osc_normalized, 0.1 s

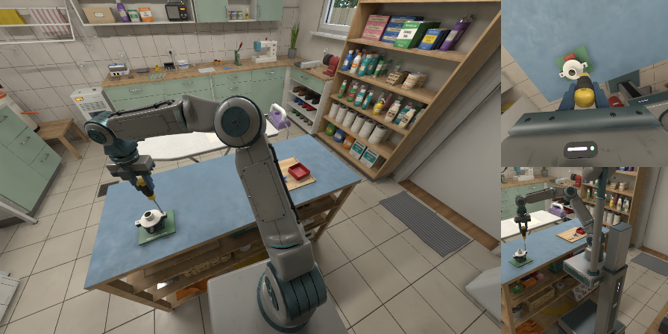R 463 361 256, -3 1 -100, -23 -97 -1, 31. Base. Head -18 44. Camera 2 126 707, 68 -22 -70, -30 -95 0

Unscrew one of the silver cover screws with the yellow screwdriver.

[-0.005, 0.003, 0.004, 0.001, 0.009, -0.338, 0.61, 0.000, 0.000, 0.000, 0.000, 0.000]
